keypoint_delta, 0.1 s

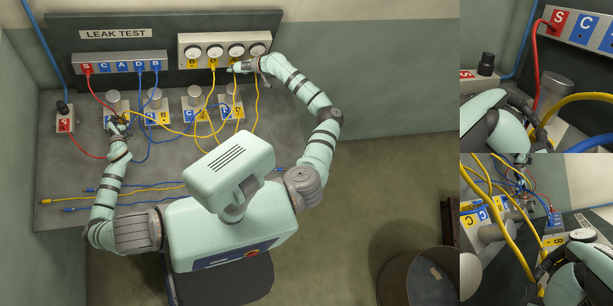R 172 1135 881, -25 85 47, -97 -20 -16, 0, tips 15 30 90, 16 45 92, 5 37 53. L -249 1272 708, 38 41 83, 91 0 -42, 0, tips 17 -30 90, 16 -45 92, 6 -38 53. Base. Camera 1340, 13 90 41, 99 -14 0

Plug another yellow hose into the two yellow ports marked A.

R501499500504501501495499500t499499499i499504498m500499506 L499500499t497503500i499494499m500502506 B500500500
